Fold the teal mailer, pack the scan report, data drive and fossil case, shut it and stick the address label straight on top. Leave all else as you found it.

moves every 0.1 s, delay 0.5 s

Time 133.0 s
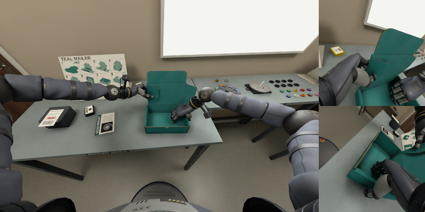C547 R533636341506600501400506498064t515509624i521590625m505584625r488586621l473588609e612571293 L489605365583556494494498400003t515463623i521445625m504446624r488448622l472446609e393542300 E500548

Ri501489500m499508501 L499502498501502502500t500507500i500490501m500489501r500491499l500491500
Rm499508501 L499502497501502502500t500514500i501486500m500484501r500485500l500485500
L499502498501502503500t500510500i500491500m500490501r500488500l500488500
Rm499508501 L499503499501503503500t500515500i500488500m500488501r500488501l500487500
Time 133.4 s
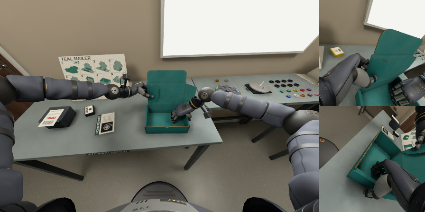C547 R533636341506600501400506498062t515508624i521587625m504583626r488586621l473588609e612571294 L489605366583556494494498400010t515468624i521443625m504444624r488445622l472443609e394542301 E500548

Rm499509501 L499502500501503502500t500515500i500489501m500489501r500488500l501487500
L498502501501502502500t500514499r500489500
L496502500502503503500i500495500m500495500r500493500l501494500
Ri500493500 L494502498503504503500t500508499i500493500m500493500r500492500l500493500
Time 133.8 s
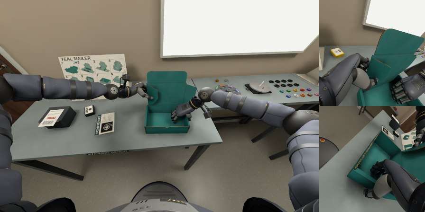C547 R533636341507600501400507498061t515508624i521584625m504584625r488586621l473588609e612571294 L489605365580559493491500400033t515479624i521431625m504431624r488433621l472431609e394540300 E500548

Rm500509501 L491501497507504504500
L488499496511504504500t500503501
L483499497510503503500t500495502
Rm500508502 L477501499505501502500t500492502
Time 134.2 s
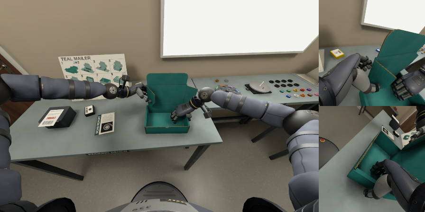C547 R533636341507600501400507498062t515508624i522584625m504585625r488586621l473588609e612571293 L487605364578562491486502401060t515495623i521420626m504420625r488420622l473417609e392541299 E500548

Ri500493501 L479501502t500493501
L490501502t500496500
hold
Ri499494500 Le497510498
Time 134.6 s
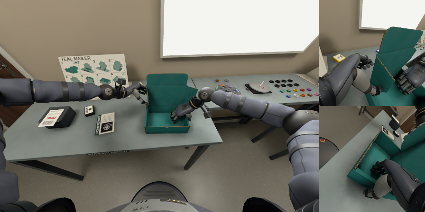C547 R533636341507600501400507498062t515508624i522585625m504586625r488586621l473588609e612571294 L481605362574567495481514403070t515499624i521415626m504414625r488414622l472412610e386544294 E500548

Ri499494500
Ri499494500 Le497511497
Rm500507501e499501502
Ri499495500e498498503 Le496518495
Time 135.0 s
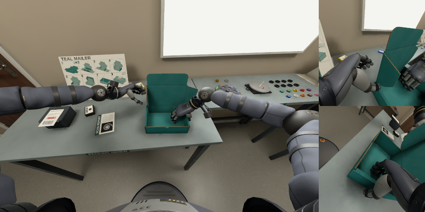C547 R533636341507600501400507498062t515508624i522584626m504586626r488586621l473588609e612571294 L476605362573568496480515403063t515492625i521415626m504414625r488414622l472412610e382548290 E500548

Le495524493
Re497504501 Le496523494
Le498521495
Ri499495500 Le498523494
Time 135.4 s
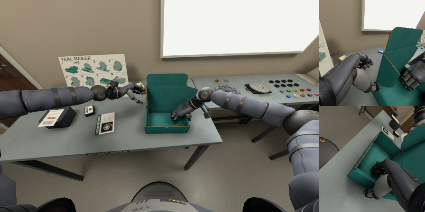C547 R533635341507600501400507498062t515508624i521584626m503586625r488586621l473588609e612571294 L476605362573568496481515403063t515492625i521415626m504414625r488414622l472412610e381551289 E500548

Rm501507502 Le499522494
Lm500501500r500501500l500499500e500522494
Ri499496500 L495494499502499502500t500491500i500509500m500509500r500509500l500508500e496515490
Rm501506501 L486484496506498505500t500489500i500511500m500512500r500512500l500510500e489500485
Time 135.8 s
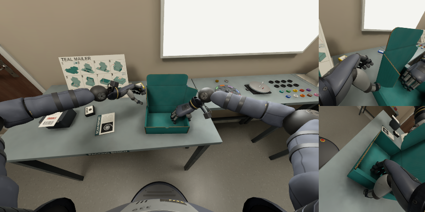C547 R533636341507600501400507498062t515508624i521585625m503586625r488586621l473588609e612571294 L476605362573568496480515403063t515492625i521415626m504414625r488414622l472412610e379562287 E500548

Ri499496500m501506501 L486474492509497509500t500489500i500512500m500512500r500512500l500509499e487489485
L494467489510496511500t500490500i500511500m500511500r500510500l500509499
L502464489511495512500t500492500i500506500m500505500r500505500l500504500
L505464490512494512500t500497500i500504500m500504500r500504500l500505500
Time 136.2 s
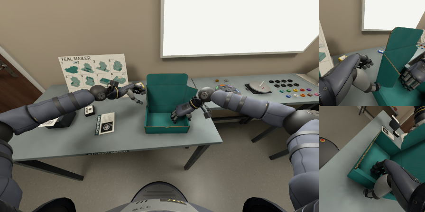C547 R533636341507600501400507498062t515508624i521585625m504586625r488586621l473588609e612571293 L475604361573569497481516403059t515490625i521417626m504417625r488417622l472414610e378570284 E500548

Ri499497500 L509465492512494512500m500501500l500504500
Rm502505502 L515467495511494512500t500494498i500505499m500503499
L524469499510493512500t500499500i500501500m500501500e520489530
R504514499499500496500 L533471502510492513500t500499500e531486541
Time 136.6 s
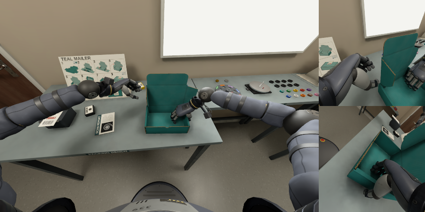C547 R533636341507600501400507498062t515508624i521585625m504586625r488586621l473588609e612571294 L471591357561578512483528405031t515477625i521431626m504431626r488430622l472426609e374566279 E500548

Ri499497501 L539472505510492513500m500499500e543485547
L542473506510492512500e550483546
Ri498498501 L542474507510491512500e555477542
L541475507509491512500e559474536
